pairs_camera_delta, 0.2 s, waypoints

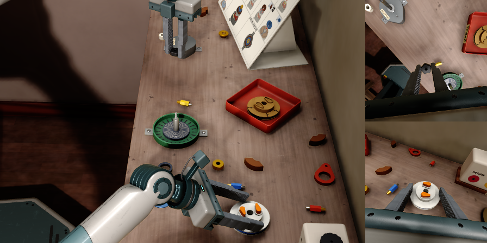R 145 195 1177, 78 29 55, 27 63 -73, 74. L -20 -191 1450, 0 75 66, 86 34 -39, 28. Base. Camera 951, 0 -75 -66

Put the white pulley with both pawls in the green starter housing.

R: position x=+0 y=+0 z=+0 rotation rx=+0.0 ry=+0.1 rz=-0.1 grip=-40 | L: position x=+0 y=+0 z=+0 grip=-28 | base forward=+0 left=+0 turn_left=+0.0
